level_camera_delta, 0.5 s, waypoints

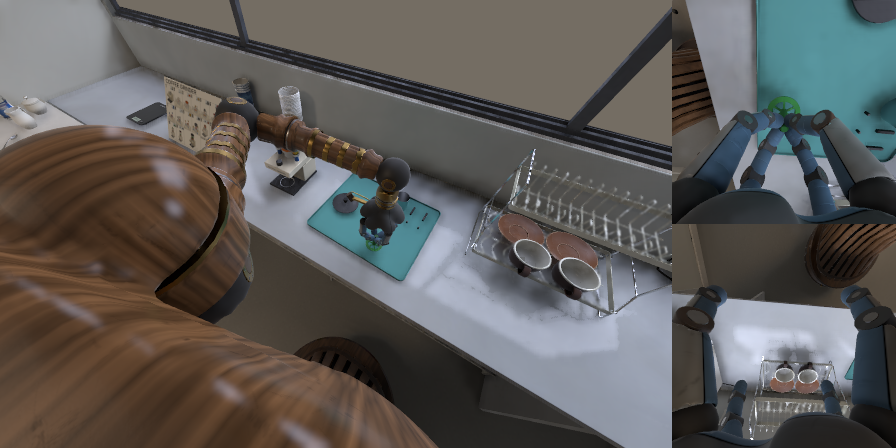R 573 339 -71, 0 100 0, -30 0 95, 195, tips 0 -110 179, 109 0 179, 0 109 179, -109 0 179. L 138 662 411, 0 100 0, -27 0 96, 8, tips 0 13 178, 14 0 178, -1 -14 179, -14 1 178. Base. Camera 1641, 0 82 57, 100 0 0

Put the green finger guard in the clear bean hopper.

R499500500500500500500m500500500r500500500 L421395597500500500492t500490494i487501493m501515492r514499492 B500500500
